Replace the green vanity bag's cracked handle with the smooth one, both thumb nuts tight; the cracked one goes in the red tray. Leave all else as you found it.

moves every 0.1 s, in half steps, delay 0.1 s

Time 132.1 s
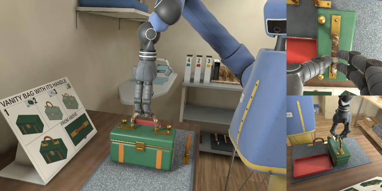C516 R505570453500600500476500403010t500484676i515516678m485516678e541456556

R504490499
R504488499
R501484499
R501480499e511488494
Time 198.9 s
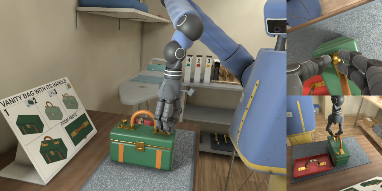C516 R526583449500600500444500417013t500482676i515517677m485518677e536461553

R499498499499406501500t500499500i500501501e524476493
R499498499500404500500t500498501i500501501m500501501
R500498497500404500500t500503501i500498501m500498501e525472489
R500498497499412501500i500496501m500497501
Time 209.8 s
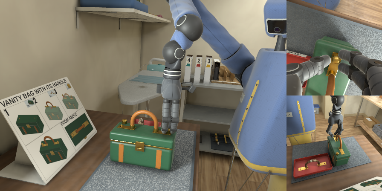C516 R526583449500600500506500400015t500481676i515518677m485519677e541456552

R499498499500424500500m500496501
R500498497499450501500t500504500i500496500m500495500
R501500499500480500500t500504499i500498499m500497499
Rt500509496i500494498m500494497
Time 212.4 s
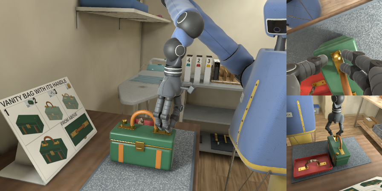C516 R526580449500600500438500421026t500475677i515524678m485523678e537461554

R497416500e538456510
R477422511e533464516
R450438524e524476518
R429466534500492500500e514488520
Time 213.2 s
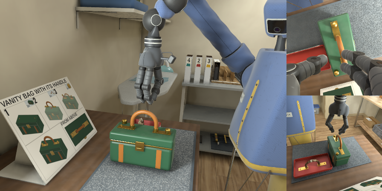C516 R506559459501600500447500415027t500475677i515524678m485524678e546451562

R418506539500478503500e499500499
R435528531500478503500
R455552523501478501500
R476562510500478503500
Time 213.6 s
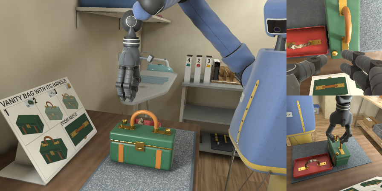C516 R489562468501600499463500407027t500475677i515524678m485524678e545452563

R494558500500480503500
R503546497500488503500e484518496
R504534496
R504518499
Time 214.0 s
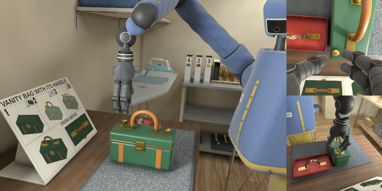C516 R485575470501600500476500403027t500475677i515524678m485524678e540457563

hold
hold
R501496496
hold
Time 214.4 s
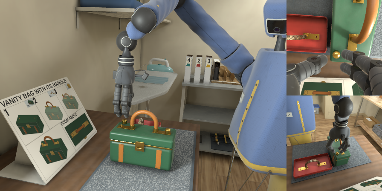C516 R486577470500600500476500403027t500475677i515524678m485524678e539458563

hold
hold
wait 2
R503518497t500502500i500499500m500498500
R503536497t500506498i500495498m500494498
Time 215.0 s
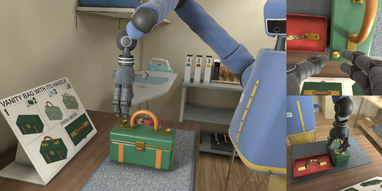C516 R485577469500600500476500403027t500475677i515524678m485524678e539458563

R501536499t500502499i500498499m500498499
R501526499t500507498i500494498m500494498
R503512497t500500501i500500501m500500501
Rt500506498i500496499m500496499
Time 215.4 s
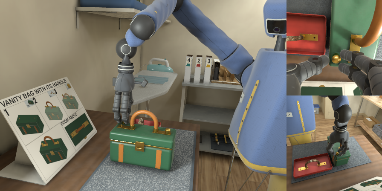C516 R485584469500600500476500403019t500479675i515520677m485520677e536462563

Rt500497501i500502501m500503501
Rt500497501i500502501
hold
Rt500498501
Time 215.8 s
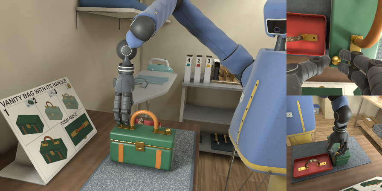C516 R486585469500600500476500403017t500479676i515520677m485519677e536463563

R501500499m500502501
R501502499
Ri500502501
Rm500502501
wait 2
Rt500505500i500497501m500497501
Ri500496500
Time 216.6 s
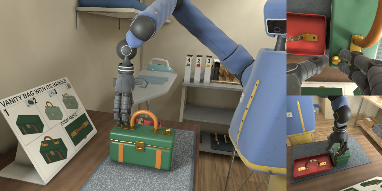C516 R486585469500600499476499403020t500478676i515520678m485520678e535463563

Rt500505500i500496500m500496500
Rt500504500i500495500m500495500
Ri500496500m500495500
Rt500502499i500499499m500500499
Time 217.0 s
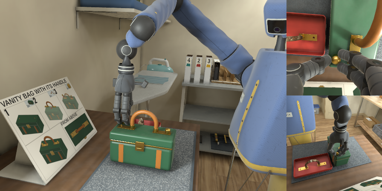C516 R486585469500600499476499403011t500483677i515517678m485516678e535463564

Rt500505498i500496498m500499499
R503504500503500500500t500508496i500494497m500496498
hold
Ri500493498
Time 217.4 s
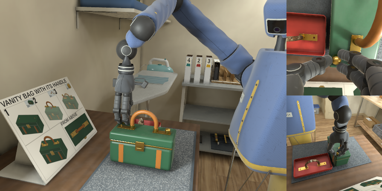C516 R486585469500600500476500403008t500485676i515516677m485516677e536463563

Rt500506498m500495499
R501502499
R501496499
R501484499
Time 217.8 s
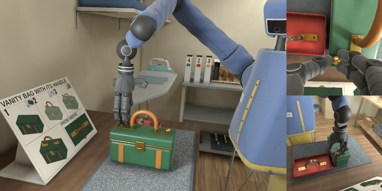C516 R486585469500600500476500403008t500485676i515515677m485515677e536463563

R501476490500506500500
R499478479500516500500e501496482
R497486469500526500500
R496492465500530500500
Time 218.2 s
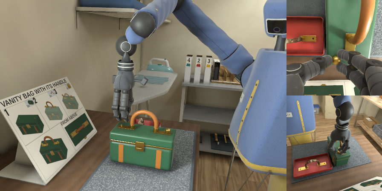C516 R485581467500600500468500405008t500485676i515515677m485515677e536461561

R496498467501530499500
R494500472500528500500
R499502479500520500500
R501500490500510500500
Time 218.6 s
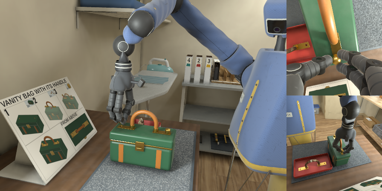C516 R484581460500600500448500415008t500485676i515515677m485515677e534464556

hold
hold
hold
hold
R501500499
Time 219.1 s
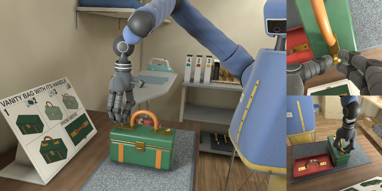C516 R484581460500600500446500416008t500485676i515515677m485515677e533465555

R501502499
R503504497
R503504497
R501502499
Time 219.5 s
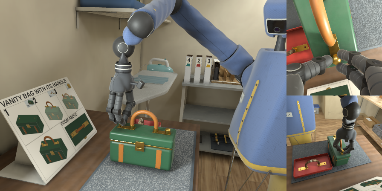C516 R484582460500600500446500416008t500485676i515515677m485515677e533466555

R501502499
R501504499
hold
R501500499
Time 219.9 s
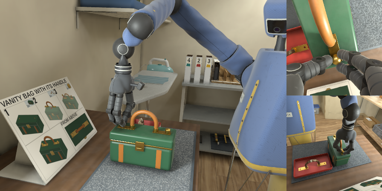C516 R484583460500600500446500416008t500485676i515515677m485515677e532466555

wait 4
R503500500
hold
hold
R503500497501530501500t500507497m500494498e493510499
R504500499500560500500t500508496i500493497
R503500497500570500500t500509496m500493497e482526507
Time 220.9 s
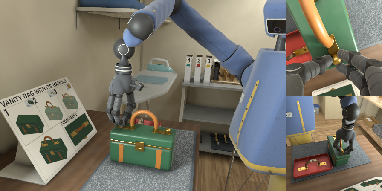C516 R484583460500600500433500426007t500485676i515515677m485515677e532467556

R503500497501566499500t500506498i500494498m500495498
R503500497501540499500t500502500i500498500m500499500
R503500497500512500500t500499500i500501500m500501500
Rt500498500i500503500m500503500
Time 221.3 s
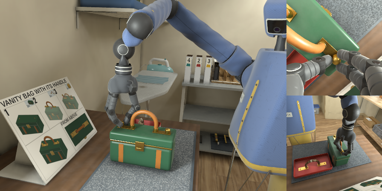C516 R484583459500600500410500456008t500484676i515515677m485515677e529472557

R501500499500492500500t500497500i500504500m500504500
R500498500500466500500
R500498500500438500500i500502500e514478489
R501496499501418501500t500498500
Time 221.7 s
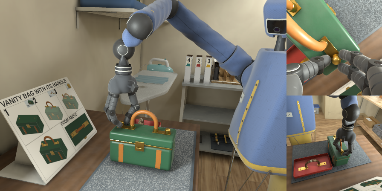C516 R484584460500600500420500440015t500482676i515519677m485519677e529471557

R501496499500408503500t500498500m500501500e523470483
R500498500499404501500t500498500
R497498500500404500500t500501501i500500501m500499501e523472483
R497498500500412500500t500504501i500497501m500496501
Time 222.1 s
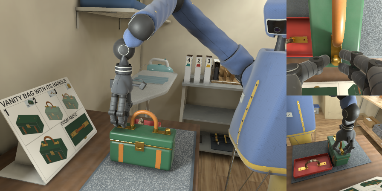C516 R484584460500600500478500402018t500480676i515519677m485520678e535464554

R500498497500422500500t500504500
R500498497500450500500t500505500i500495500m500494500e513486487
Rt500502499i500499499m500498499
R501498499499498501500t500506498i500497499m500496498
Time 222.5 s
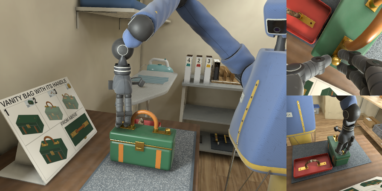C516 R483583460500600500525500403010t500483677i515516678m485516679e539458550

Rt500509496i500496498m500494497
R503498500500526500500
R504498499501558499500t500508497i500495498m500493498
R506496497501580499500t500508497i500494498e477528511
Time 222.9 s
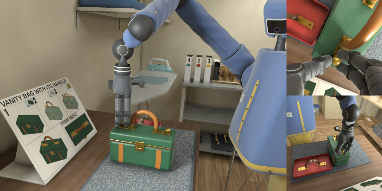C516 R483584460500600500511500401008t500485676i515515677m485515678e538459551

R506496497500592500500t500509496m500492497
R506496497500598500500t500511496i500493498m500491497e473534516
R506496497501598499500
R504496496501592499500
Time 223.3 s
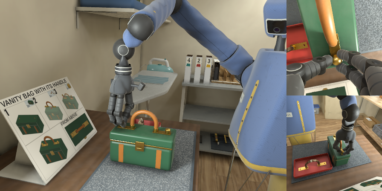C516 R484584460500600500444500417006t500486676i515515677m485514678e533466555

R504498496500582500500t500510496i500492497e479530507
R503496497500556500500t500505498i500496499m500496499
R503496497500522500500t500499500i500501500m500501500
Rt500498500i500502500m500502500
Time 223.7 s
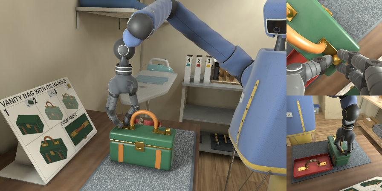C516 R484584460500600500410500456007t500485676i515515678m485514678e529471558

Rt500497500i500503500m500503500
R501498499500478500500t500497500i500504500m500504500
R500498500500448500500t500495500i500505500m500504500
R500498500501424501500i500505500m500504500e517476486
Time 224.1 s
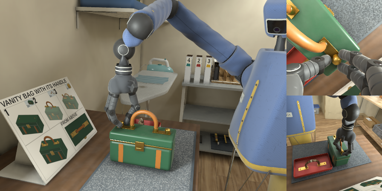C516 R484584460500600500416500445014t500482677i515519678m485518678e529471557

R500498500501410501500i500502500m500502500
R501498499500404500500i500499500e523470483
R499498499500404500500
R497496500499408501500t500505500i500496500m500495500e523470480
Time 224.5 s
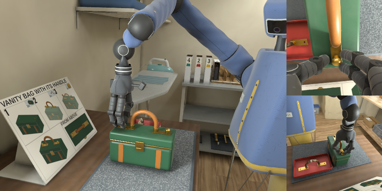C516 R484584460500600500471500404020t500479677i515521678m485521678e534465554

R499498499499416501500i500496500
R500498497500438500500t500505500i500496500m500494500
R501500499500470500500t500504500i500495500m500495500
Rt500501500i500501500m500499500
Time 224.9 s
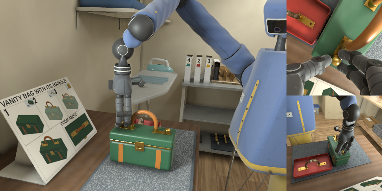C516 R483584460500600500525500403011t500483677i515517678m485516678e539459550

Rt500505498i500498499m500497498
R504498499500514500500t500508496i500495498m500493497
R504498499500544500500t500509496i500494498m500492497e487516504
R504496499500572500500t500509496m500491497
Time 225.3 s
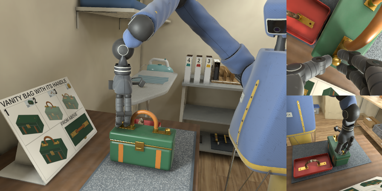C516 R483584460500600500517500401008t500485676i515515677m485515678e538459551

R506496497500588500500t500510496i500495498m500491496
R506496497501596499500e472536514
R504496499501598499500i500494498m500491497
R504496496500596500500t500510496e476532510
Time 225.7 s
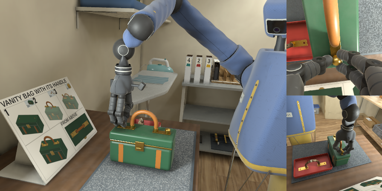C516 R484584460500600500451500413006t500486676i515514677m485515678e533465555

R504496496500586500500
R503496497501568499500t500507498i500496499m500494498
R501496499501536499500t500501499i500499499m500498499
Rt500499500i500501500m500501500
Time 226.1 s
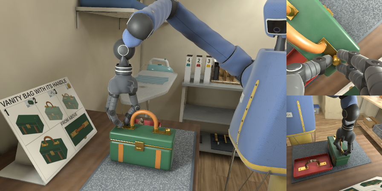C516 R484584460500600500411500455007t500485676i515514677m485515678e529472558

R503496497t500498500i500503500m500503500
Rt500497500i500504500m500504500
Rt500497500i500504500
Rm500502500
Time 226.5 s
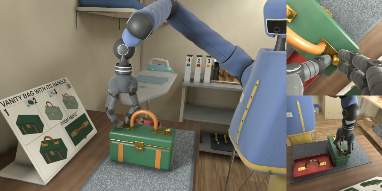C516 R484583460500600500410500456014t500481677i515518677m485519678e529472557

Ri500501500
R501500499500492500500t500499500
R501498499500462500500t500498500m500501500e507488496
R500498500499434501500i500501501
R500498500499416501500e520474489
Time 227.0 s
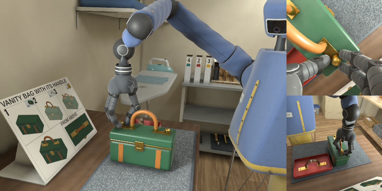C516 R484584460501600500417501444017t500480677i515519677m485520678e529471557

R500500500501408501500t500499500
R499496499501404501500e523468480
R499496499500402500500t500505500i500495500m500494500
R499498499500412500500e521474484
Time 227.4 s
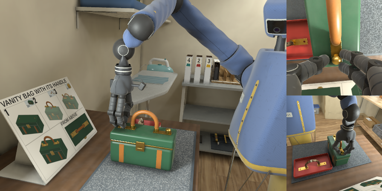C516 R483584460500600500472500404020t500478677i515520678m485520678e535464553

R499498499499430501500t500505500i500499500m500494500
R501498499499460501500t500501499i500498499m500499499
R503498500500488500500t500503498i500495498m500497498
Rt500507497i500491497m500494497
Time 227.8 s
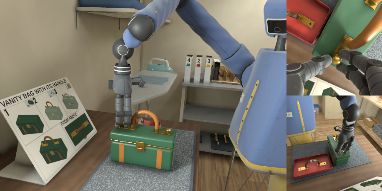C516 R483584460500600500523500403011t500484676i515519679m485515679e538459551

R501498499500508500500t500507497
R501496499500534500500t500505498i500493498e490512504
R504496499500564500500t500505498
R504496499500584500500t500506498e475532517
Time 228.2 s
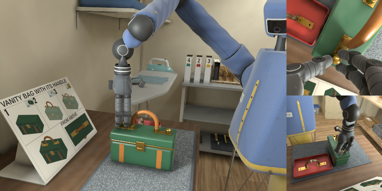C516 R483584460500600500512500401007t500485675i515516678m485514677e538460551

R504496499500596500500t500508497i500492497m500494498
R504496499500598500500t500509497m500494498e472536514
R504496496501598499500
R504496496501590499500i500491497m500494498e476532507
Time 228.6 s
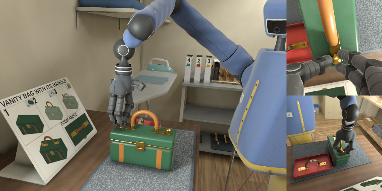C516 R484584460500600500446500416007t500485675i515516678m485513677e532467556

R504496496500576500500t500507497i500492497m500495498
R503496497500546500500t500503499i500497499m500498499
Rt500499500i500501500m500501500
Rt500498500i500502500m500502500
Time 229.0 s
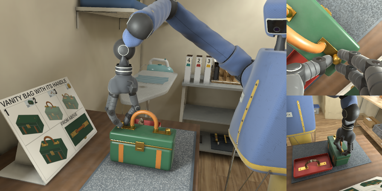C516 R484584460500600500410500457007t500485676i515516678m485513677e528473558

R503496497500494500500t500497500i500503500m500503500
R501498499500470500500t500497500i500503500m500504500e507490493
R500498500500440500500
R501498501501420501500e518474487
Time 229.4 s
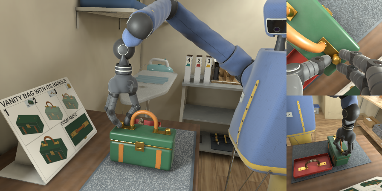C516 R484584460500600500414500449013t500482676i515519678m485516677e529471557

R500498500500408503500t500498500m500502500
R499498499500404500500m500502500e523470483
R499498499500404500500t500500501i500497500m500500501
R499498499499410501500t500504501i500494500m500497501e523472483
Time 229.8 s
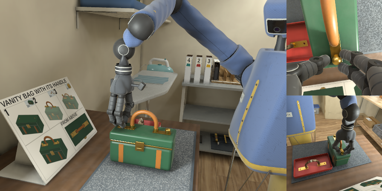C516 R484584460500600500465500406018t500480676i515520679m485519677e534464554

R499498499500420500500i500494499
R501498499500448500500t500505500i500495500m500495500
R501498499500480500500t500502499i500498499m500498499
Rt500506497i500496498m500495498
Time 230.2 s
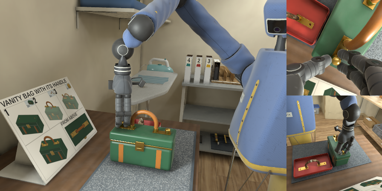C516 R483584460500600500522500402010t500483677i515515678m485517679e538459551

Rt500508496i500493497m500493497
R504498499500522500500t500506497i500495498m500495498
R504496499500554500500t500507498i500494498m500493498
R504496499500578500500t500508497i500494498e477528514
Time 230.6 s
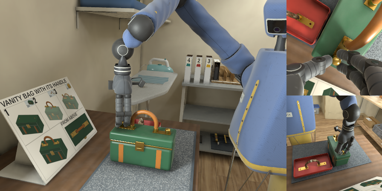C516 R483584460500600500517500401008t500485676i515514678m485516678e538460551

R504496499500592500500t500509496i500493497m500492497
R506496497500596500500t500510496i500492497m500491497e473534516
R504496496500598500500m500492497
R504496496501594499500i500491497m500492497e476534507
